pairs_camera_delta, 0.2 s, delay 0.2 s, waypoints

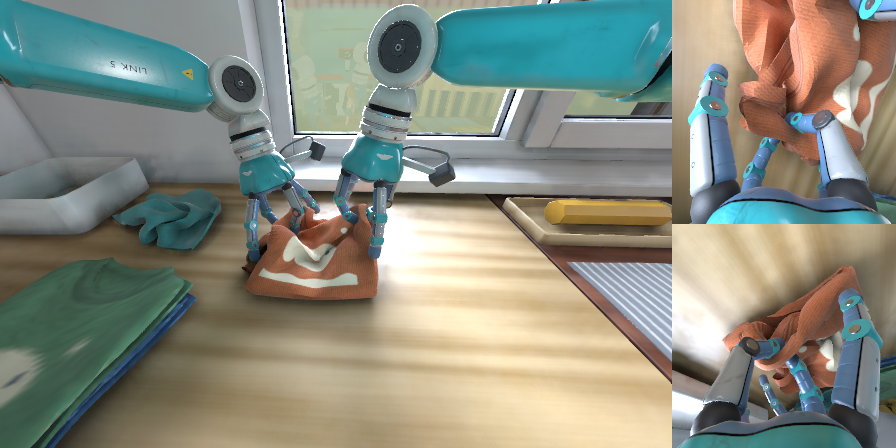R 34 -7 372, -19 83 53, -96 -4 -29, 0, tips 0 -8 122, 76 0 122, 0 5 118, -76 0 122. L -80 9 408, 29 88 39, 80 0 -61, 5, tips 0 11 121, 77 0 122, 0 -8 119, -76 0 122. Base. Head 0 35. Camera 267, 0 -82 -58

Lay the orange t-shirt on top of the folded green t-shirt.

R: position x=+0 y=+0 z=+3 rotation rx=+0.2 ry=-0.4 rz=-0.2 thumb thumb_x=+0 thumb_y=+18 thumb_z=-13 index index_x=+0 index_y=+0 index_z=+0 middle middle_x=+0 middle_y=-20 middle_z=-15 ring ring_x=-1 ring_y=+0 ring_z=+0 | L: position x=+1 y=+0 z=+1 rotation rx=+0.9 ry=+0.1 rz=-0.1 grip=-5 thumb thumb_x=+0 thumb_y=-17 thumb_z=-11 index index_x=+0 index_y=+0 index_z=+0 middle middle_x=+0 middle_y=+19 middle_z=-14 ring ring_x=+0 ring_y=+0 ring_z=+0 | base forward=+0 left=+0 turn_left=+0.0 | head pan=+0.0 tilt=+0.1
